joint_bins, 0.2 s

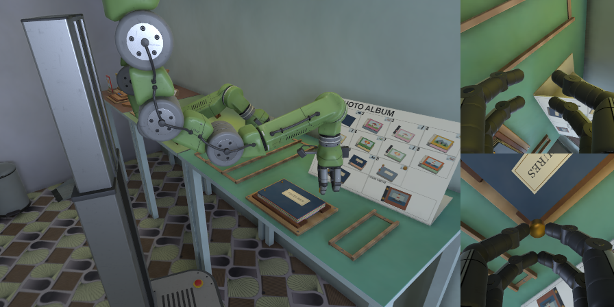R joints 2 2 41 63 131 129 65, 548 -227 82, 6 -4 -100, 41 91 -2, 15, tips 19 -15 146, 18 16 146, -18 7 143, -18 -7 143. L joints -12 -17 15 113 157 82 -17, 523 107 111, 67 -14 -73, 74 -3 68, 30, tips 18 23 146, 18 -23 146, -18 -23 146, -18 23 147. Torso joints 799. Base. Camera 68 -895 611, 23 86 -46, 96 -28 -5

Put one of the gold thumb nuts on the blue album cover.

117 97 158 129 129 133 65 0 128 129 127 128 126 127 128 127 127 128 129 127 128 133 120 132 128 129 128 62 128 128 128 128 128 128 128 128 128 128 128 128 129 128 128 128
